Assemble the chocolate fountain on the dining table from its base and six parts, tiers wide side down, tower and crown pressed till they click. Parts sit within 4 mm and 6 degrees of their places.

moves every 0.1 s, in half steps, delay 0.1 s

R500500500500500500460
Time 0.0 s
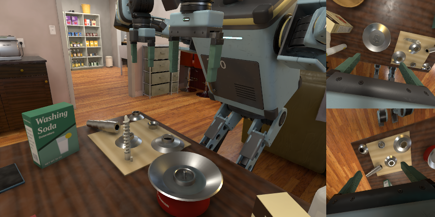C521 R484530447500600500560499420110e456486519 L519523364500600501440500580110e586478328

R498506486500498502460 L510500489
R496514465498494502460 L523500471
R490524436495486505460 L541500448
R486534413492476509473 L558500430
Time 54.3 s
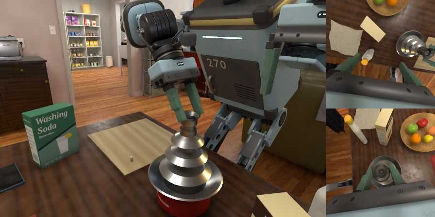C521 R520544352537584460426501433047e478490447 L555523320500600500440500580110e630488323

R500510500
R500514500
R500520500
R500524500
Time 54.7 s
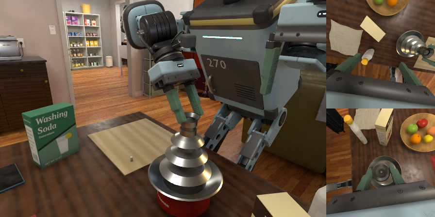C521 R520545351537584459426500433047e477491447 L555523320500600500440500580110e630488323

R500528500
R500532500
R500536500
R500540500
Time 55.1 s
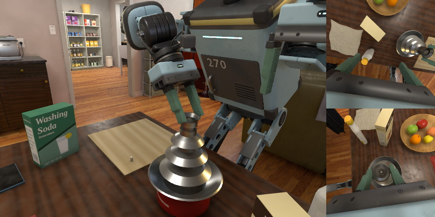C521 R521545351537583459426500433047e477491447 L555523320500600500440500580110e630488323

R500546500
R500550500
R500556500
R500560500
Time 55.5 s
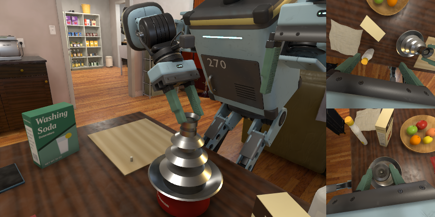C521 R521545351538582457426500433047e477492448 L555523320500600500440500580110e630488323

R497502495502500500500
hold
hold
hold
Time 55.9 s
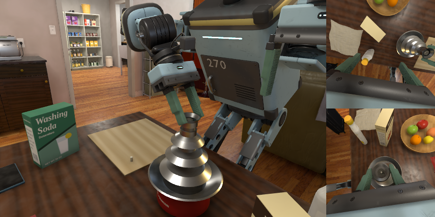C521 R521546351538583458426500433047e477492448 L555524320500600500440500580110e630488323

hold
hold
R496498497498502498540
R496496497498502498540
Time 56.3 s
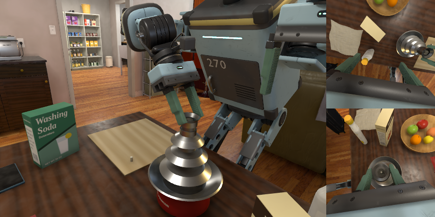C521 R521546351538583458426500433049e477492448 L555523320500600500440500580110e630488323

R498498502500500500540
R495496505502500500540
R488478514
R478458525
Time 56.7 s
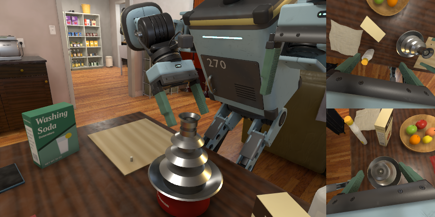C521 R519544352538583458425500433106e476492448 L555523320500600500440500580110e630488323

R463450543e468468545 Le500502500
R448452558e458470560
R438464571e449482575
R433476576e454488582
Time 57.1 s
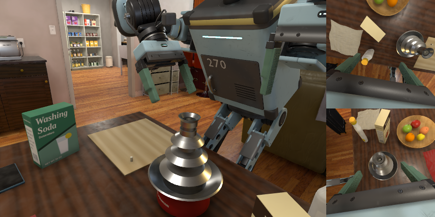C521 R510534362537583458425500434110e469486458 L555523320500600500440500580110e629488323

R443482564
R460490546
R480494523
R495500507
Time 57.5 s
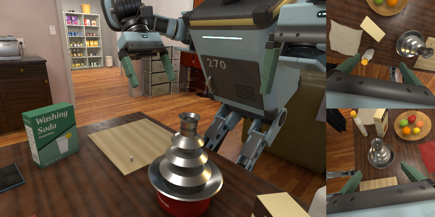C521 R499531375537582458425500434110e461485473 L555523320500600500440500580110e629488323

R500502500
hold
hold
hold
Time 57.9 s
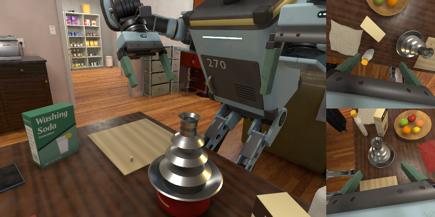C521 R499531375538583458425500433110e461485474 L555523320500600500440500580110e629488323

hold
hold
hold
hold
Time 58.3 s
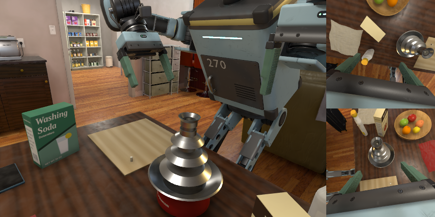C521 R499531375538583458425500433110e461485474 L555523320500600500440500580110e629488323

done
